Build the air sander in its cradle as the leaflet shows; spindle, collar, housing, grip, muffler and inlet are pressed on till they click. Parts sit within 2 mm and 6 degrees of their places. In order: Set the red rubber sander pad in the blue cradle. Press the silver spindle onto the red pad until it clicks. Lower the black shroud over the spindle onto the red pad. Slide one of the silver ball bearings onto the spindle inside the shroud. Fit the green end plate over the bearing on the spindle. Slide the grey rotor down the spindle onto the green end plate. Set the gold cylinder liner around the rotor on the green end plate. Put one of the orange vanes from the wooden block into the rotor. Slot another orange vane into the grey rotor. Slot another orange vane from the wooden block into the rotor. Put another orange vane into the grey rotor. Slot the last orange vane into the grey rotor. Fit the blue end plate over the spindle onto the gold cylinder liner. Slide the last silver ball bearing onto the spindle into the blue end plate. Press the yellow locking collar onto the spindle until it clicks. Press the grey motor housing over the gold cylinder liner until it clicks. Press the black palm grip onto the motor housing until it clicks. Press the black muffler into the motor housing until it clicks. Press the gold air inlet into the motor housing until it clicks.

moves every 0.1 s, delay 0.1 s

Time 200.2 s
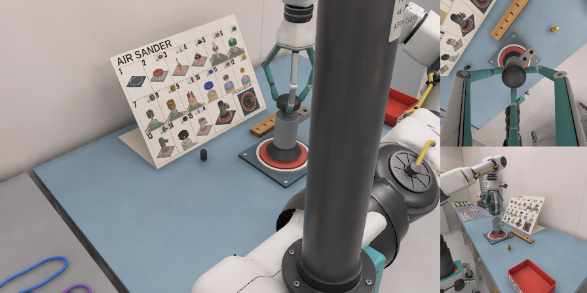C539 R543632458500600500583500444053t500467699i529517699m471517699e618592422

R500502498
hold
hold
hold
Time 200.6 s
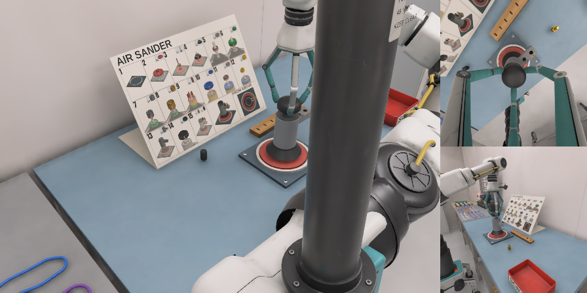C539 R543633458500600500583500444053t500467699i529517699m471517699e618592422

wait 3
R499498498
hold
hold
R499503498
R499508498
R499511498
R499511499
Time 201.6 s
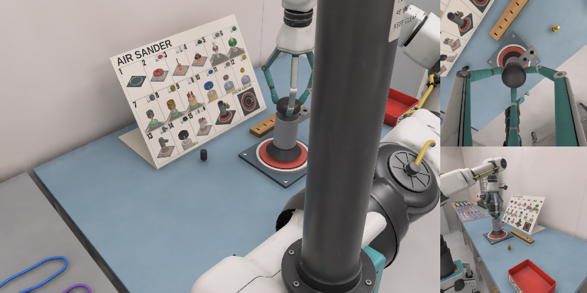C539 R543635457500600500583500444053t500467699i529517699m471517699e618593422

R499510499
R500509499
R500508498
R500507498
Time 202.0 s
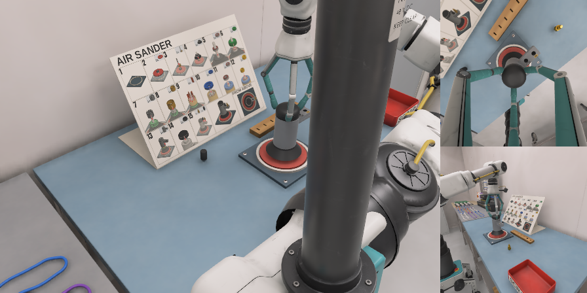C539 R543638458500600500583500444053t500468699i529517699m471517699e619594422

hold
hold
hold
R499499499
R500495499
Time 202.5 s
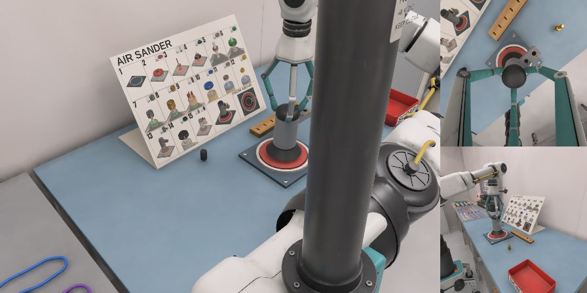C539 R543639458500600500583500444053t500468699i529517699m471517699e619594421

hold
hold
R499496498
hold
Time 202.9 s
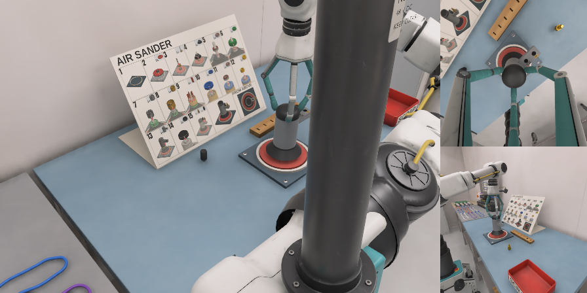C539 R543638458500600500583499444053t500468699i529517699m471517699e619594422

hold
R500498498t500504500i494495499m506497499
R500499498t500499500i500499500m500499500
Ri501500500m499500500
Rt500498500i501501500m498501500
Rt500498500i501501500m498501500
Rt500497500i502501500m498501500
hold
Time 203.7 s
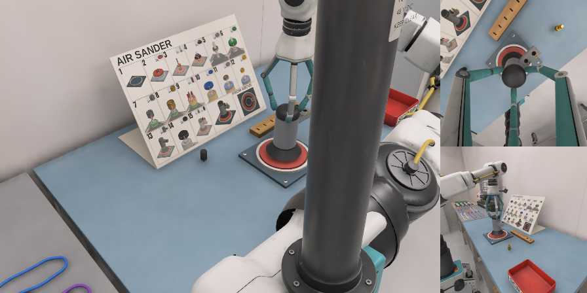C539 R543638458500600500583500444060t500464699i532519700m468519699e619594422

Rt500498500
Rm499501500
Rt500499500i501500500
R499497498
R499489498m499500500
R499479498t500502500i497498500m502498500
R496473498t500508500i492496500m507496500
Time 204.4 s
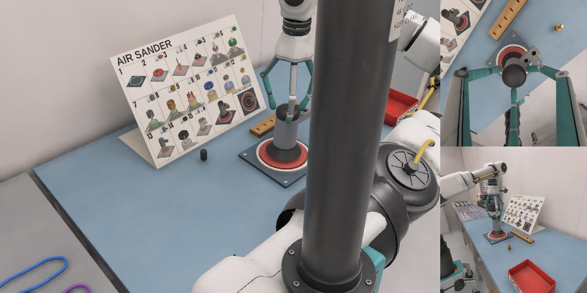C539 R543637458500600500583500444063t500462699i533519700m467519699e618593422

R491472498t500512500i490494500m510494500
R476479498500499500500t500512500i489494500m510494500
R460489497500498500500t500505500i499499500m504497500e473485517
R444501496500497500500t500509498i487493496m512493497
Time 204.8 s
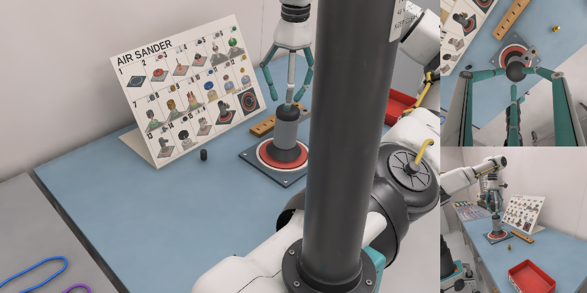C539 R539630457500600500583500444038t500475699i522513700m478513699e613590426

R436512496500497500500t500501500i498499500m501500500
R432521495500496500500i499499500m500500501
R433527495t500513496i486492495m515492495
R434532495500497501500t500501501i500500501m500500501
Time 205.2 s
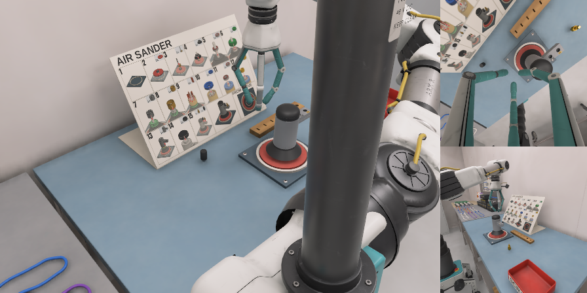C539 R519634456501600499585499447031t500477699i518511699m481511699e598585433

R437537495501497501500t500507499i491495498m509495498
R442542496501497501500t500493503i509505504m491505504e460503515
R449545496501497501500
R462542497t500495501
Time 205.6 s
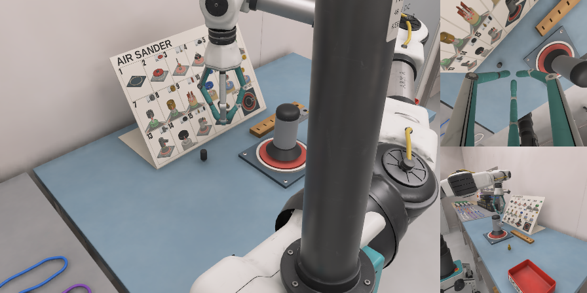C539 R497648455501600500587499450024t500481699i516509699m484509699e583586439

R475537497
R486528497500499501500
R494520498
R498513498
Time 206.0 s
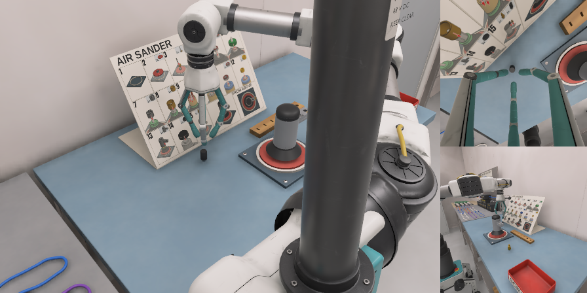C539 R491658454501600500587499451029t500479699i518510700m482511700e578589441

R499509499
R500506498
hold
R500501498
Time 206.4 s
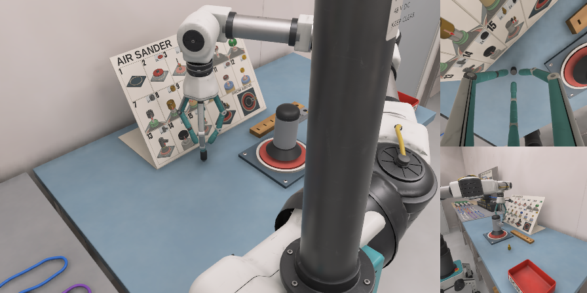C539 R490661454500600500588500452029t500479699i518510700m482511700e578590441

hold
hold
hold
R500504499
R500510499
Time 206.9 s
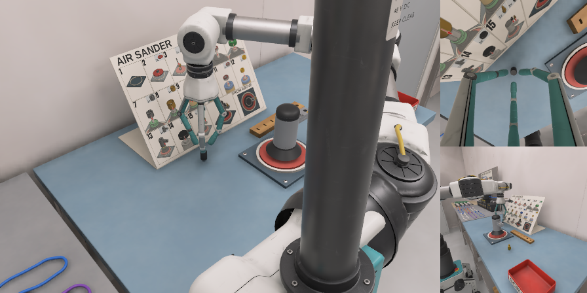C539 R490661454500600500588500452029t500479699i518510700m482511700e578590441

R500516499
R500518499t500502500i497498500m503498500
R500516499t500504500i495497500m505497500
R500512499
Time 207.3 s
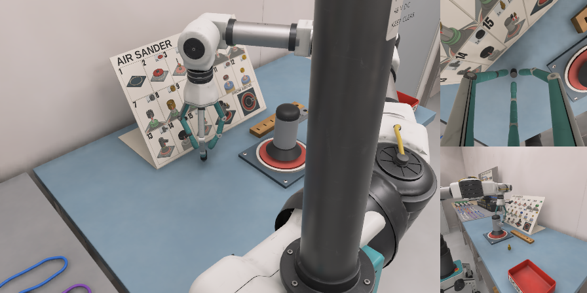C539 R490667455500600500588500452026t500480699i516509700m483510700e578592441

R499507499t500504501i495497500m505497500
Rt500504500i495497500m505497500
Rt500505500i495497500m505497500
Rt500502499i498499499m503498499
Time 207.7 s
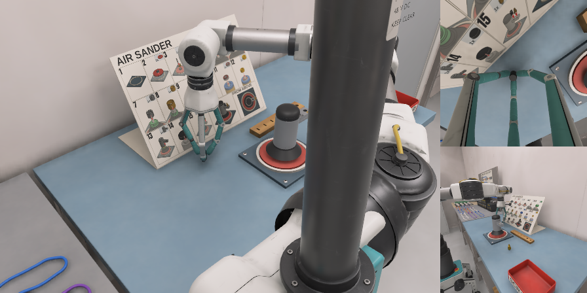C539 R490669455500600500588500452015t500485700i512507700m488507700e578593441

Rt500506498i492496497m508495497
Rt500507497i490494495m510494495
hold
hold
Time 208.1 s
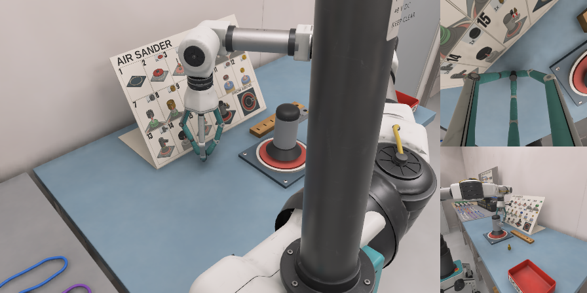C539 R490669455500600500588500452013t500486699i511506700m489506700e578593441

R501488499i491495497m509495497
R503476499
R511458500500499500500
R519446502e517482494
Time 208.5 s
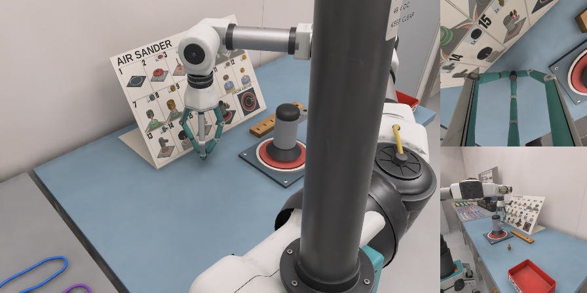C539 R491665455500600500588500452013t500486699i511507699m489506700e579591441

R530438504500497500500
R538437506500497500500
R546439507500496500500
R551442508500496500500
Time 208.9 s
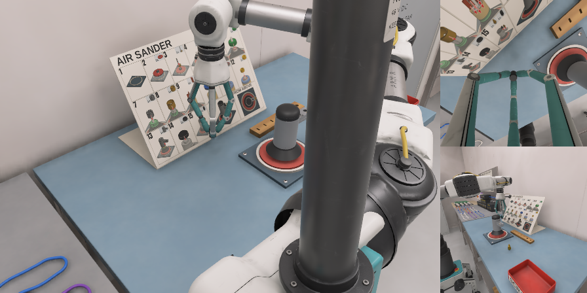C539 R502645457499600500589500455013t500486699i511507700m489506700e588586437

R555446509500495499500
R558450509500495499500
R561456510500495499500
R564461510500494499500
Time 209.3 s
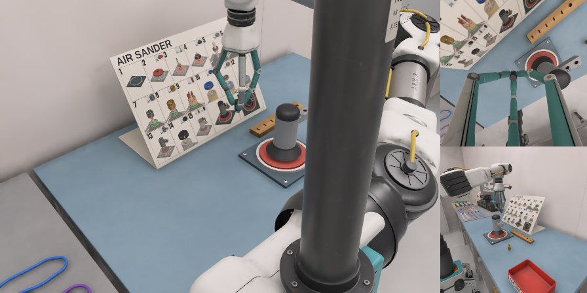C539 R517630461499600500591501459013t500486699i511507700m489506700e600585433

R566471510500494499500
R565480510500494499500e536506478
R559497509500495499500i490494496e535507477
R550512508500496499500
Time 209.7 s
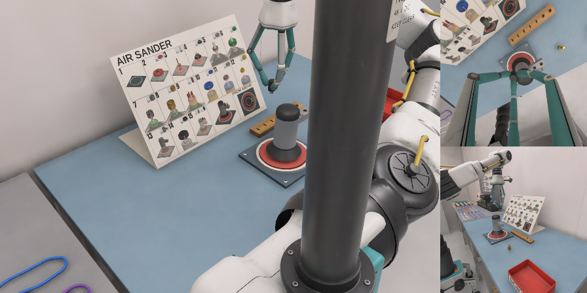C539 R538622465499600500594500465013t500486699i511507700m489506700e611586426

R536525505500497499500
R523532503
R512530501
R506524499
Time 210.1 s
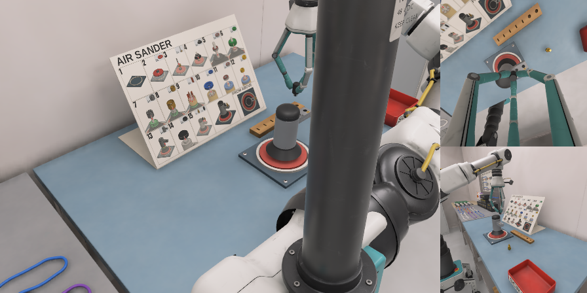C539 R550629467500600500595500468013t500486699i511506699m489506700e618591422

R502516499
R500511498
R500506498
R500503498
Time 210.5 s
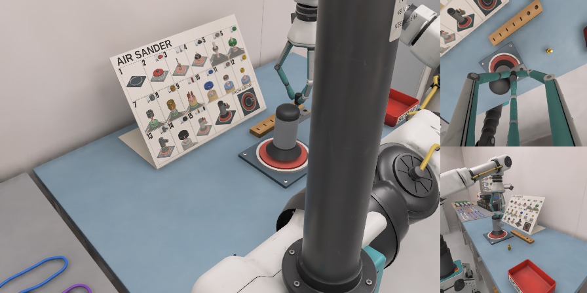C539 R551635467500600500595499468013t500486699i511506699m489506700e620593421

R500501499
Rt500506499i491494496m510495496
hold
hold
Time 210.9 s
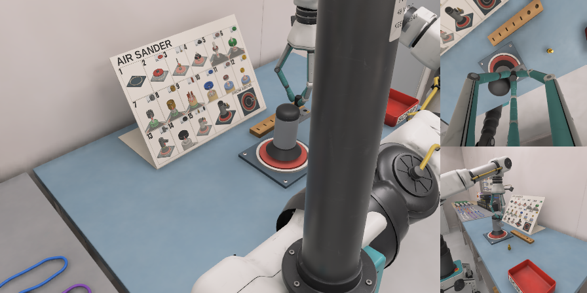C539 R551636467500600500595500468013t500486699i511506699m490506699e620593420

hold
R502500497497500504500
R504502496493500508500
R507505496490500511500
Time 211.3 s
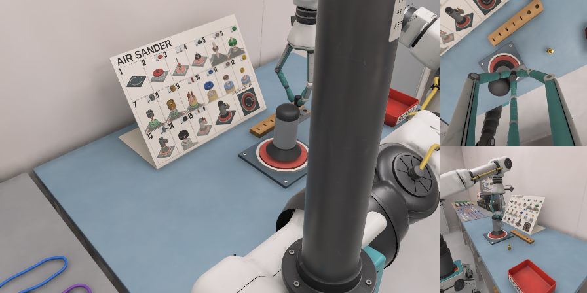C539 R551636467497600497595502468013t500485700i511506699m490506699e621594420

R507506496490500511500
R505506497492500508500
R503505497
R502503498
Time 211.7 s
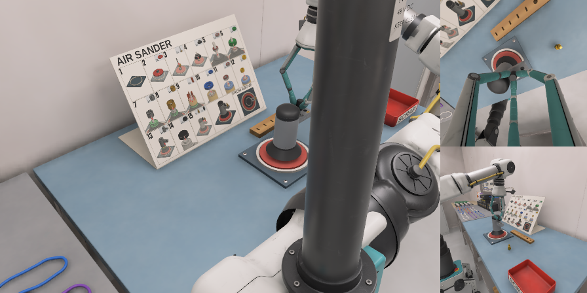C539 R552638466488599488594507467013t500485700i511506699m490506699e623596418

R501502499
R501501499501500499500
R500501498502500497500
R498500497505500495500
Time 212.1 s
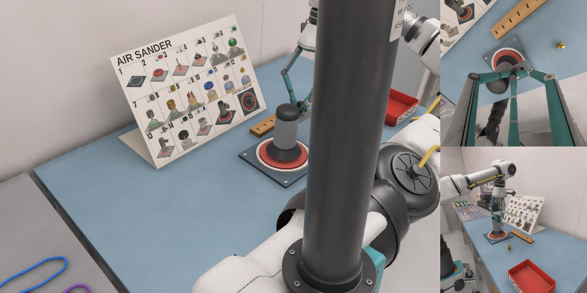C539 R553640466488599487594507467013t500485700i511506699m490506699e624596418

R496500495507500492500
R495500494508500491500
R495500494507500492500
R496499496
